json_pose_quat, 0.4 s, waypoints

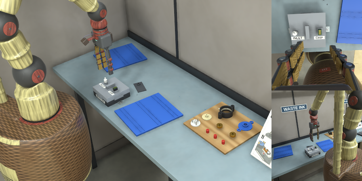R 400 -7 187, 1 0 -100, -21 -98 0, 60. Base. Camera -620 -1279 1171, 56 60 -57, 68 -73 -9
{"arm": {"position": [0.400, -0.007, 0.187], "rotation": [0.002, -0.995, 0.104, -0.004], "gripper": 0.060}, "base": [0.000, 0.000, 0.000]}

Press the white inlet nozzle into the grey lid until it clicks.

{"arm": {"position": [0.432, 0.060, 0.148], "rotation": [0.001, -0.995, 0.104, -0.003], "gripper": 0.024}}
